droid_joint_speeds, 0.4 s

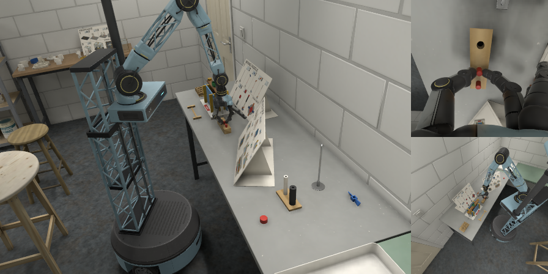R joints -32 42 -3 126 11 12 -8, 500 246 58, 0 0 -100, 89 45 0, 9, tips 0 -17 176, 30 121 160, 0 15 178, -30 122 159. Torso joints 644. Base. Camera 855 -1483 1034, -23 82 -52, 97 21 -11

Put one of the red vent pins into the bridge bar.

[-0.02, -0.09, -0.02, 0.02, -0.01, 0.07, 0.01, 1.00, 0.000, 0.006, -0.001, 0.000, -0.023, 0.016, 0.000, -0.007, -0.003, 0.000, -0.026, 0.017, 0.000, 0.000, 0.000, 0.000]
